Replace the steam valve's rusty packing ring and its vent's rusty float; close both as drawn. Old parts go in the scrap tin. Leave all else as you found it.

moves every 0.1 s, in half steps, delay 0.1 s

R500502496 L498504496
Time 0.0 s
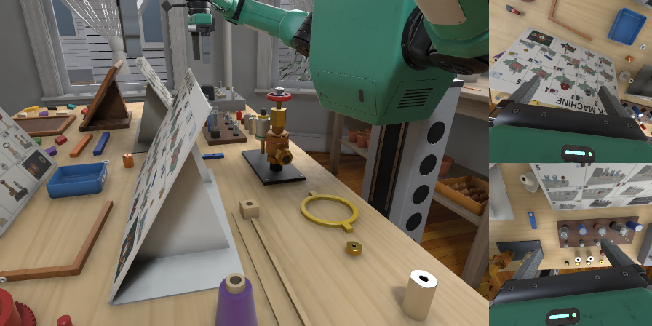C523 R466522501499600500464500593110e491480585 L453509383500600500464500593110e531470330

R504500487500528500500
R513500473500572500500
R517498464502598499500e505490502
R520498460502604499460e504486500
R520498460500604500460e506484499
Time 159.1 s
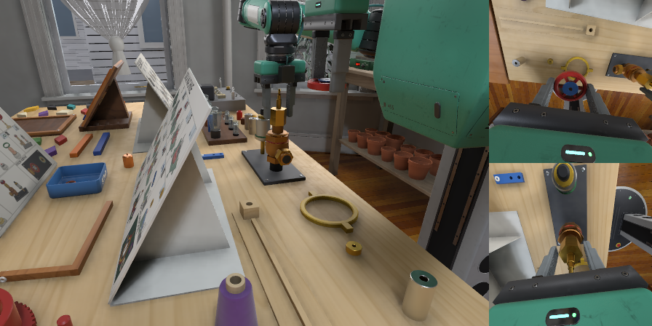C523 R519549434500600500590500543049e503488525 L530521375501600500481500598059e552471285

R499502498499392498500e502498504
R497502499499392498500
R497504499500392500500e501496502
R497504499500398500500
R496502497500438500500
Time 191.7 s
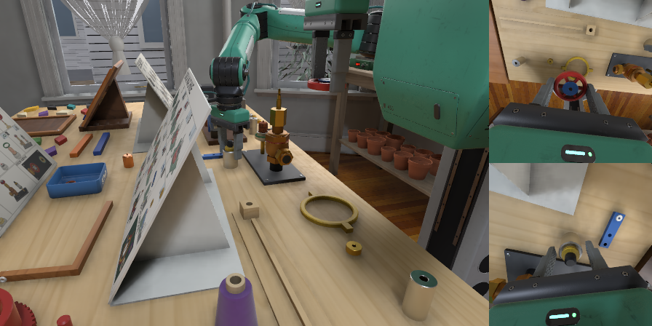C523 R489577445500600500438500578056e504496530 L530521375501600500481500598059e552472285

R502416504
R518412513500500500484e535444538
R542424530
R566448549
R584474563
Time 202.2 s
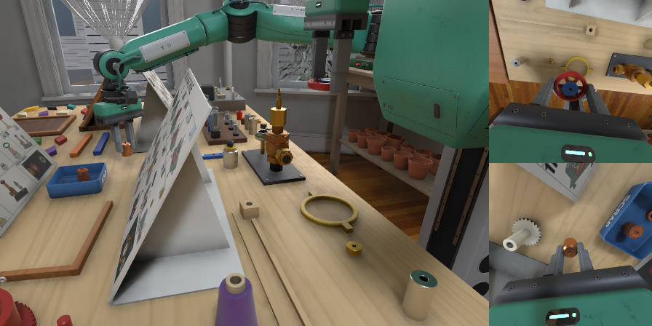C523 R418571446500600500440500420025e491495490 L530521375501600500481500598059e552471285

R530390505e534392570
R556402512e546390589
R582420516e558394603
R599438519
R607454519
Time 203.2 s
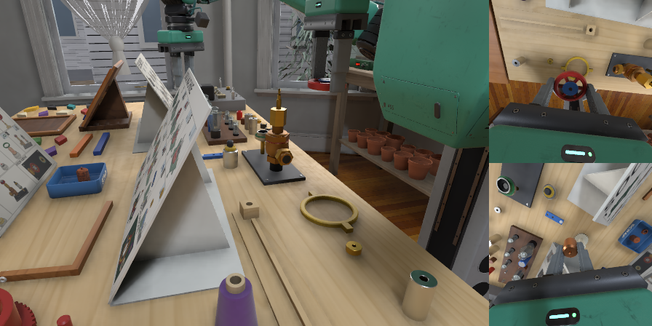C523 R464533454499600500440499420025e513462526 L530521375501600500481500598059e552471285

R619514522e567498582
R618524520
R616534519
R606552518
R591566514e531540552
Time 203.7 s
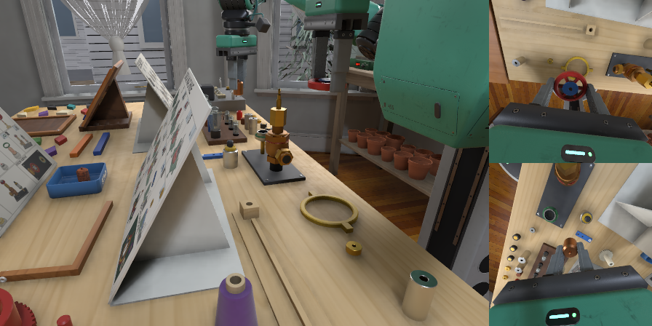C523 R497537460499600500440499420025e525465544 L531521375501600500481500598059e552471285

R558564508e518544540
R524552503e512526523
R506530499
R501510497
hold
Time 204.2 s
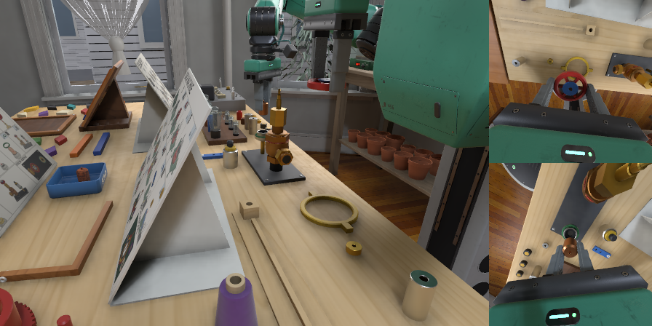C523 R511550462500600500440500420025e526473549 L530521375501600500481500598059e552471285

hold
hold
hold
R498502496
hold
hold
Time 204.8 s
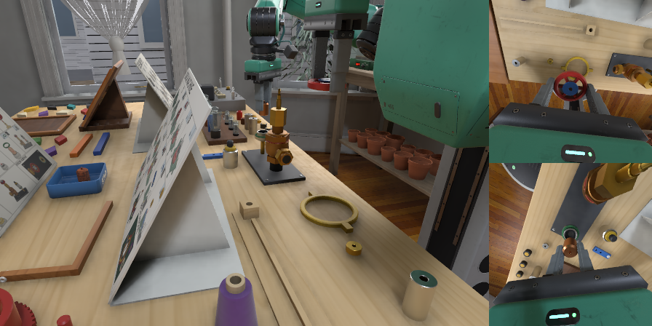C523 R512550462500600500440500420025e526473549 L530521375501600500481500598059e552471285

hold
R496516500
R494532501
R494542501e507522514
R495544498e504534516
R496542497e505526513
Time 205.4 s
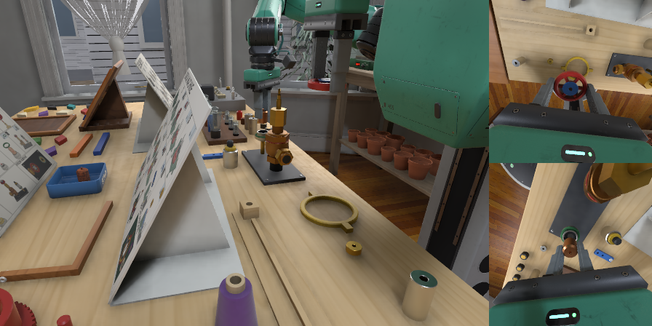C523 R511557463501600500440500420025e524476548 L530521375501600500481500598059e552471285

R497536499e507514510
R499526498
R499518498
R497512499
hold
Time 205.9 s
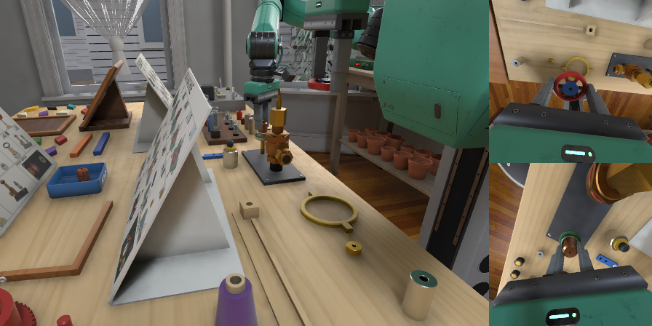C523 R511565463500600500440500420025e522482548 L530521375501600500481500598059e552471285

hold
R497502499500500500515
hold
hold
hold
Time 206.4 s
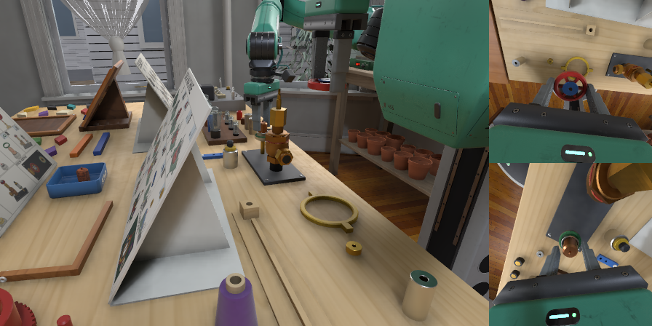C523 R511565463500600500440500420040e522482548 L530521375501600500481500598059e552472285

R498492496500498500500
R498476496500494500500
R497466499500470500500
R498468501500430500500
R494476496500404500500e520486512
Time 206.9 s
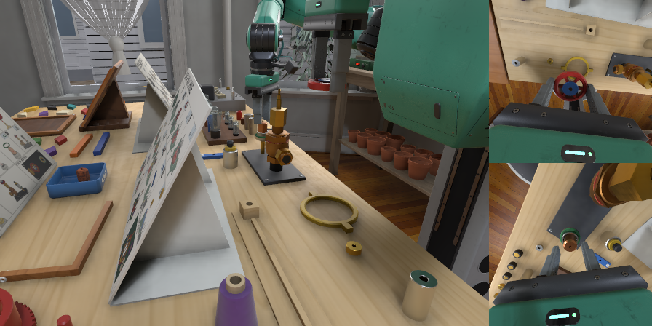C523 R511559463500600499455499411040e523480549 L530521375501600500481500598059e552471285

R486484489500398500500e511484503
R480488483500398500516e504490500
R475492482499398498500e502494499
R475494482499396498500e500492496
R475496482500396500500e499494498
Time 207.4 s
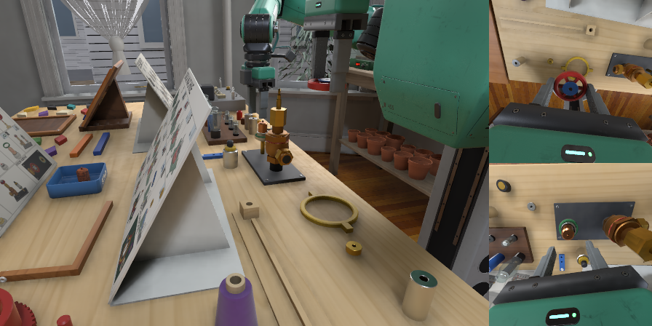C523 R507554459500600500549500413056e521479547 L530521375501600500481500598059e552471285

R475496482498396501500e500496496
R474496480498396501500e501494497
R474496480498398501500e501494497
R475498482500398500500
R477498481500396500500
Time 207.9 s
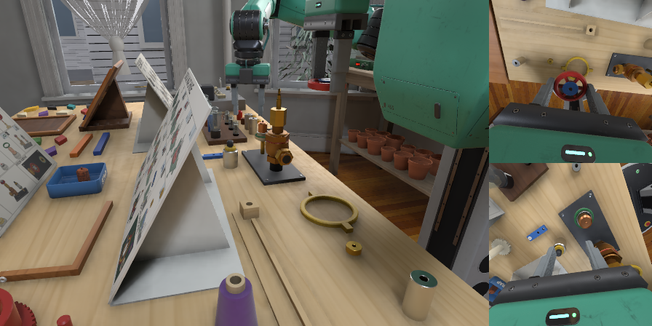C523 R501552454500600500600500494056e517479542 L530521375501600500481500598059e552472285

R475498482499396498500e499496498
R474498480499398498500e498494496
R474498480498398501500e500494496
R475500482498396501500e500500500
R475500482500396500500e498498496
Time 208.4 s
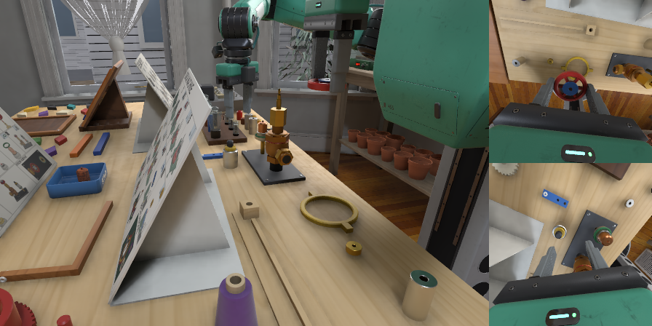C523 R494551449500600500559500581056e512481537 L530521375501600500481500598059e552471285

R475498482500398500500e498498496
R474498480499398498500e498496496
R480500483500420500500
R489502492500462500500
hold
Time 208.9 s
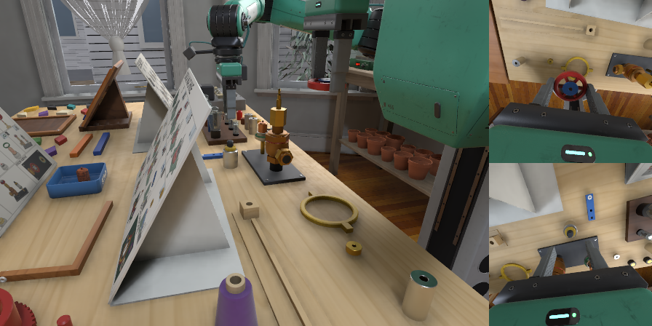C523 R489550445500600500478500598056e508483533 L530521375501600500481500598059e552471285

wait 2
R497502499500500500500
R497506499
R497526499
R497550499
R496572497
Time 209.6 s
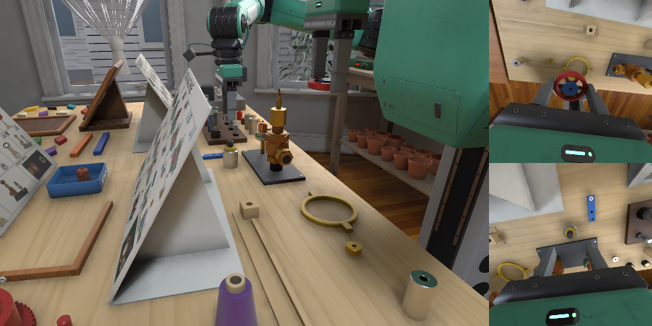C523 R489553445500600500477500597056e508484533 L531521375501600500481500598059e552471285

R497586499e500524509
R497584499e500518504
R497572499
R499552498
R497534499
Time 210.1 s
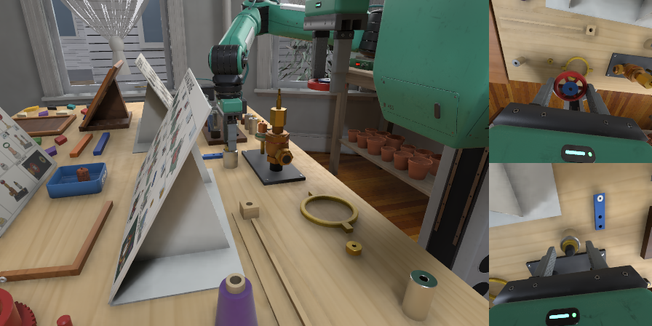C523 R489573445500600500477500597056e505493530 L530521375501600500481500598059e552472285

R497522499
R497514499
R497508499
R497506499
R497506499
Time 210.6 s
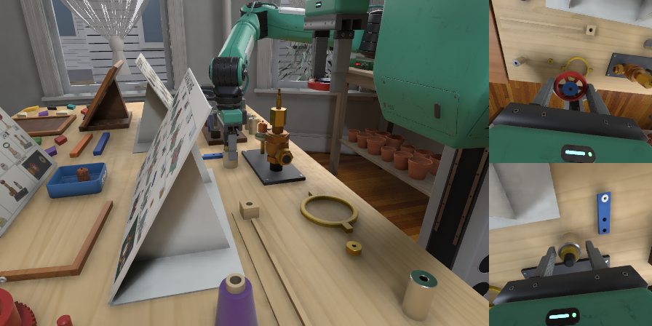C523 R489578445500600500477500597056e504496530 L530521375501600500481500598059e552471285

hold
R496502497500500500460
R496502497500500500460
R497502499500500500460
R497504499500500500490
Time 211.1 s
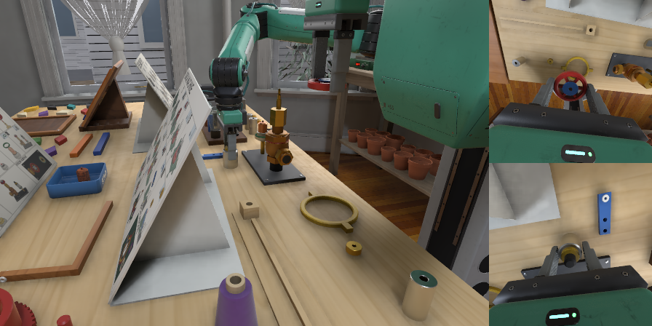C523 R489579445500600500477500597040e504496530 L530521375501600500481500598059e552471285

R497504499500500500490
R497504499500500500490
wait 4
R497480499500498500500
R497454499500494500500
R497428499500480500500
R499414498500466500500e524448526
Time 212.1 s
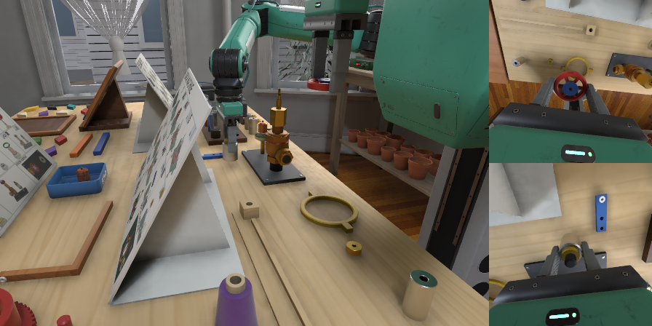C523 R489572445500600500473500596040e505494531 L530521375501600500481500598059e552471285

R506422504501462497500e526448525
R515438512501460497500
R538448530500460500500
R562450547500462500500
R576458555500462500500
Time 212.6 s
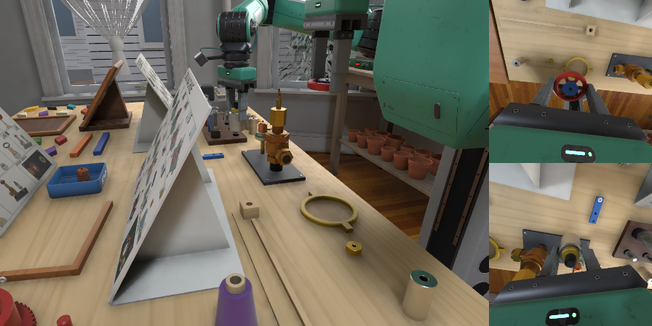C523 R496552450500600500440500580040e511485537 L530521375501600500481500598059e552472285

R575472554500460500500e572488573
R557488540501460497500
R536498526501464497500
R517504511501478497500
R503502501
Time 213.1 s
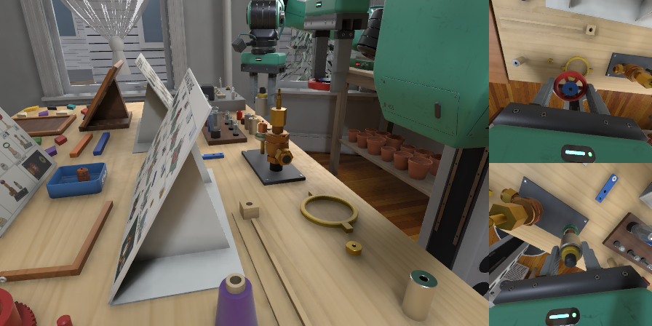C523 R512547462500600500416500554040e524485551 L530521375501600500481500598059e552471285

hold
R496500497500500500500
R497504499
R497520499
R497536499
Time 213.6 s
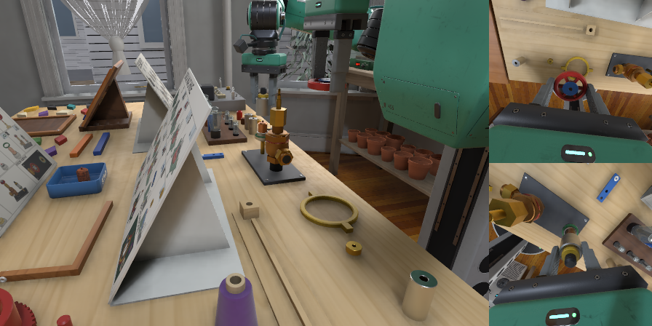C523 R512547462500600500415500553040e524485552 L530521375501600500481500598059e552471285

R496542497
R498542496
R499540498
R499534498e511504512
R497524499e512496510
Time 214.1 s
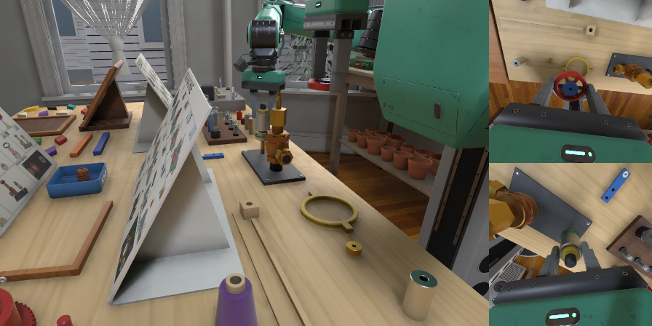C523 R512558462500600500415500553040e523490551 L530521375501600500481500598059e552471285

R496516497
R496510497
hold
hold
R496508500500550500500
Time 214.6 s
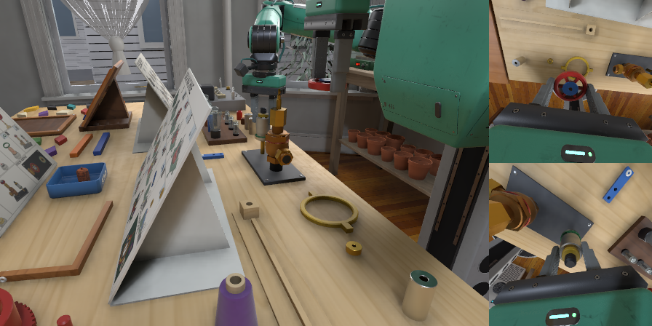C523 R512560462500600500415500553040e522490551 L531521375501600500481500598059e552471285

R496508500500600500500
R496508500500616500500e515494508
R496508500502618499500e514488509
R497508499502618499500e513494511
R497508499500618500500e514498511
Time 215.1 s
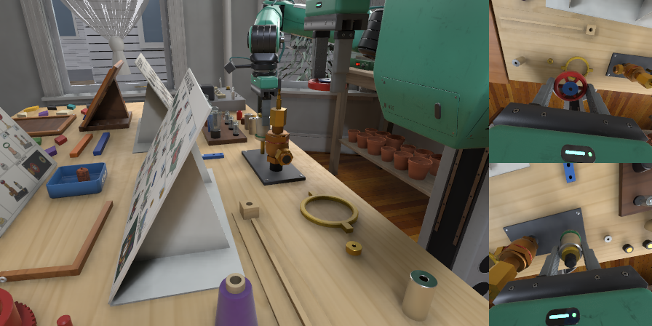C523 R512560462500600500492500600040e522490551 L531521375501600500481500598059e552472285

R496508497500618500500e514496509
R496508497502618499500e513494511
R496508497502618499500e513494511
R496508497502618499500e513494511
R496508497502618499500e513496511
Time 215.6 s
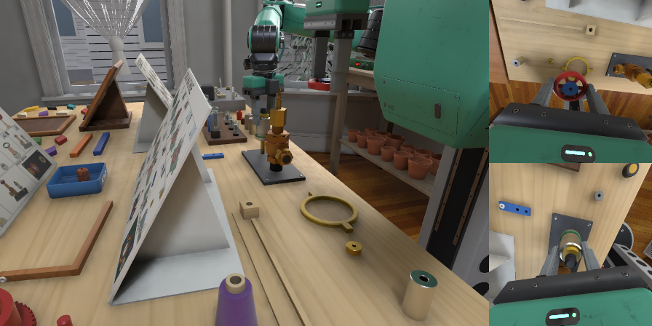C523 R512561462500600500586500551040e522490551 L531521375501600500481500598059e552472285

R496506497502618499500e513496511
R496506497502618499500
R496508497502618499500e513494511
R496508497500618500500e514490511
R496506497500618500500e514492511
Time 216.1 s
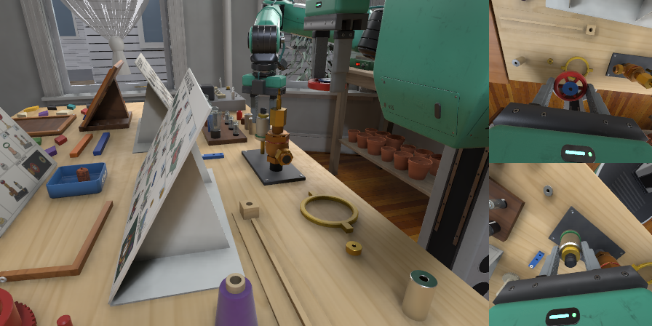C523 R512561462500600500583500444040e522490551 L531521375501600500481500598059e552472285

R496506497500618500500
R496506497502618499500
R496506497502618499500e512492510
R496506497500618500500
R496506497500620500500
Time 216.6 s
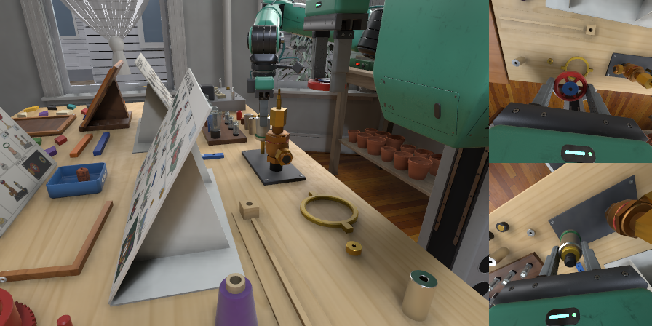C523 R512561462500600500486500401040e522489551 L531521375501600500481500598059e552472285

R496506497500618500500e514490511
R496506497500618500500
R496506497502610499500
R496506497502568499500
R496506497500524500500
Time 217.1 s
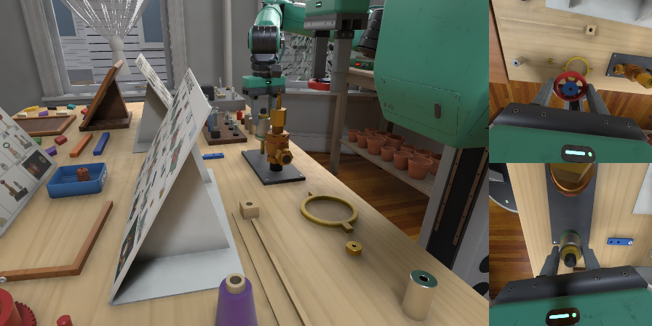C523 R512561462500600500407500463040e522489551 L531521375501600500481500598059e552472285

hold
hold
R496508497500502500511
hold
hold
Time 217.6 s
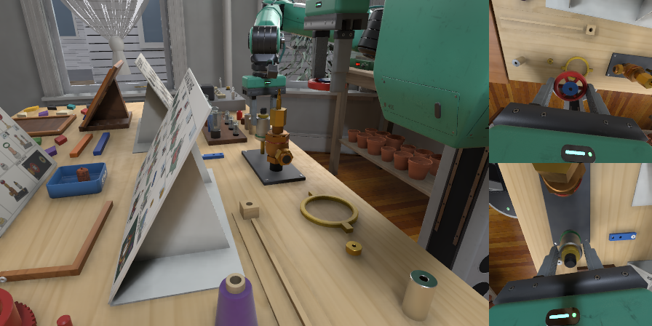C523 R512561462499600500405499467051e522489551 L531521375501600500481500598059e552472285

R499502498
R499500498499492498500
R497500499499450498500e516492514
R497502499500406500500
R499504498500386500500e514494513
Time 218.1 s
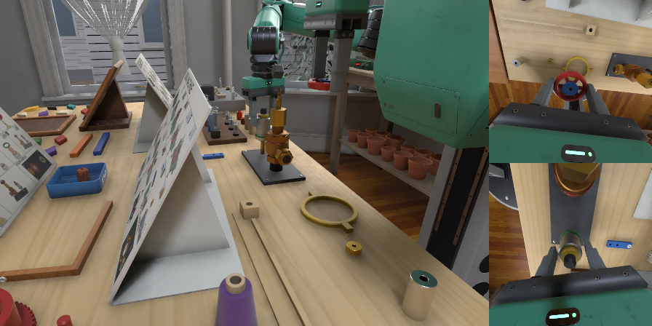C523 R512561462500600500417500444051e522489551 L530521375501600500481500598059e552471285

R499504498500382500500
R496500497500384500500e514492515
R497502499500384500500
R497502499500384500500e515492512
R497502499499384498500
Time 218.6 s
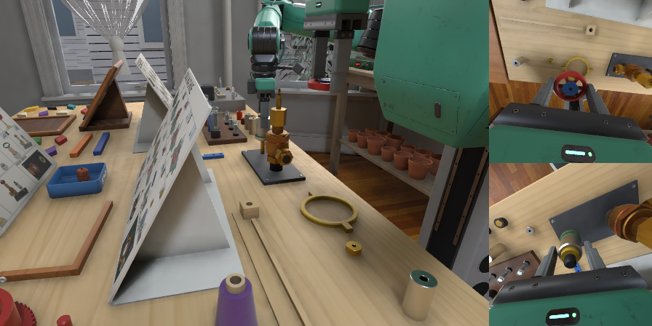C523 R512561462500600500515500401051e522490551 L530521375501600500481500598059e552471285

R496502497499382498500
R497502499498382501500e517496511
R497502499498384501500
R499502498499384498500
R499502498499384498500e514494509
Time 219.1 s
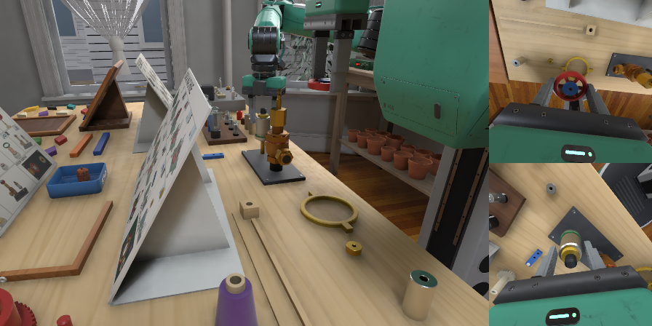C523 R512561462500600500596500471051e522490551 L530521375501600500481500598059e552472285

R496502497500384500500
R496502497500382500500
R497502499499382498500e515494512
R497502499499384498500
R497502499498384501500
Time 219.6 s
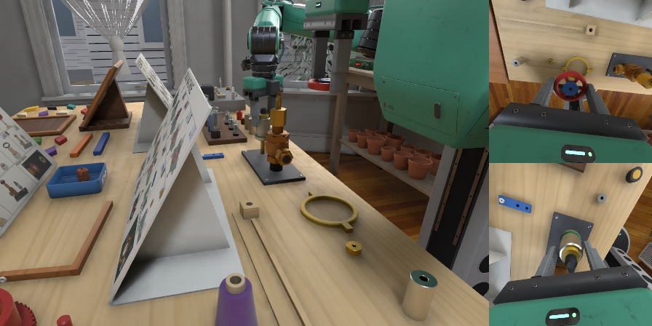C523 R512561462500600500568500574051e522490551 L530521375501600500481500598059e552472285

R497502499498384501500e517498516
R499502498500384500500
R498502496500384500500e513494511
R497504499500384500500
R497502499500382500500e514492511
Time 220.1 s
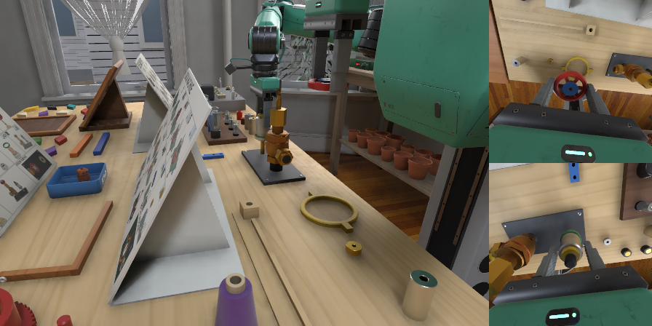C523 R512561462500600499463500593051e522491551 L530521375501600500481500598059e552471285

R497502499500390500500
R496502497502434499500
R499502498502478499460
R499502498500496500460
R497502499500500500460
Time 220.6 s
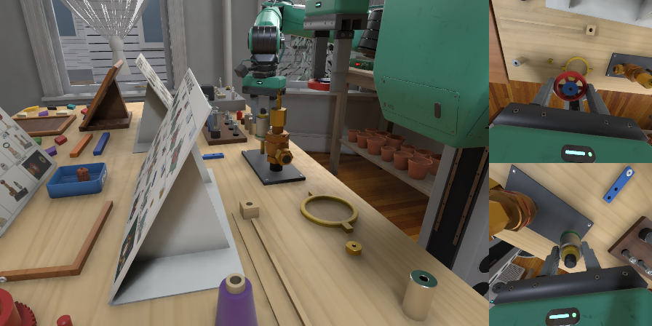C523 R512561462500600500415500552040e522491551 L530521375501600500481500598059e552471285

hold
R497502499500510500500
R497502499500550500500
R497502499500594500500e516492514
R497502499500614500500
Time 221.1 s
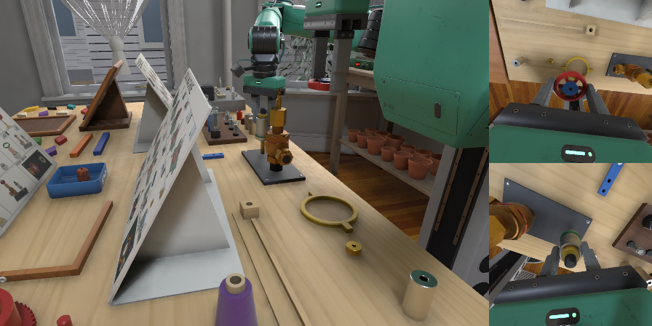C523 R512561462500600500432500573040e522492551 L530521375501600500481500598059e552471285

R497502499500616500500e515492512
R497502499500616500500
R497502499502618499500e514488509
R497502499502618499500
R497502499502616499500
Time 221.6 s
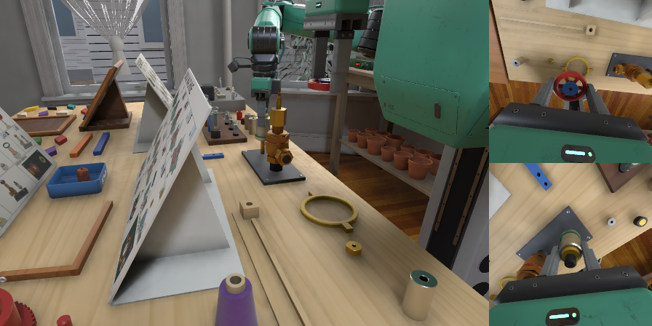C523 R512561462500600500536500593040e522490551 L531521375501600500481500598059e552471285

R497502499502616499500e513492511
R497502499502618499500
R497502499502618499500e513490507
R497502499502616499500
R497502499502616499500e514494513
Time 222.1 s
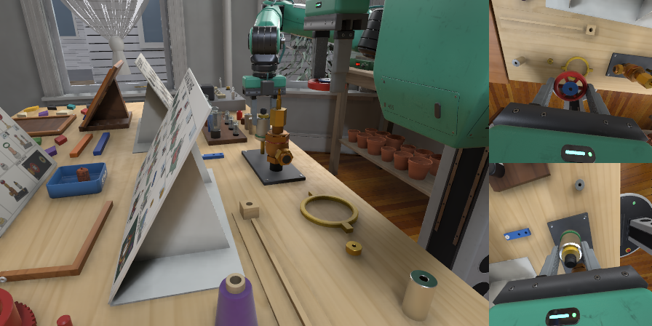C523 R512561462500600500600500507040e522490551 L531521375501600500481500598059e552471285

R496502497500616500500
R496502497500616500500e514488509
R496502497502618499500
R496502497502618499500
R497502499500616500500e516492510
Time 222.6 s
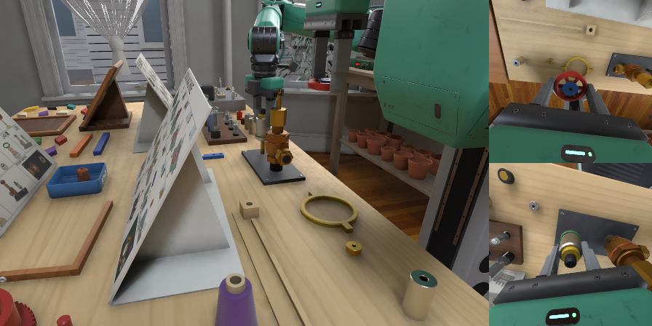C523 R512561462500600500550500413040e522490551 L531521375501600500481500598059e552472285

R497502499500616500500
R497502499500616500500
R496502497502616499500e513490511
R496502497502618499500
R496502497502618499500
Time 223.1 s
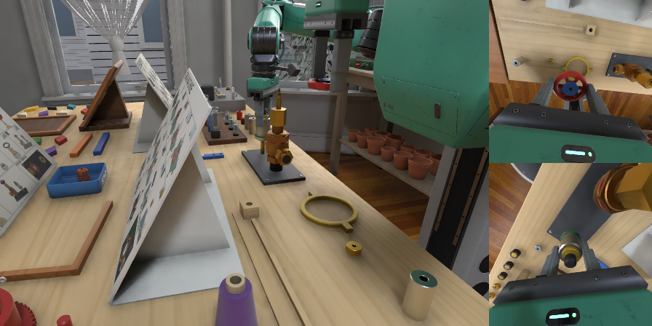C523 R512561462500600499444499417040e522490551 L530521375501600500481500598059e552471285

R497502499502608499500e514490511
R497502499502566499500
R497502499502522499500
hold
hold
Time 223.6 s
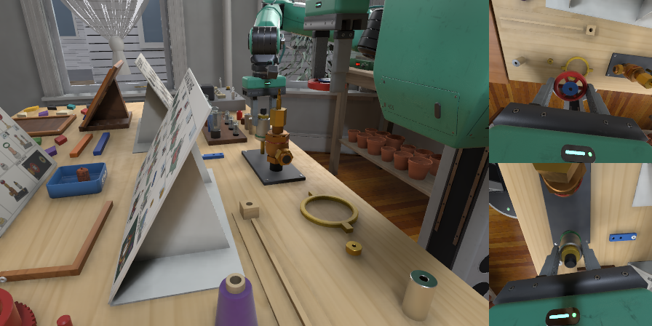C523 R512561462500600500406499467040e522489551 L530521375501600500481500598059e552471285

R497502499502500499511
hold
hold
hold
R498502496499474498500
R496502497499426498500
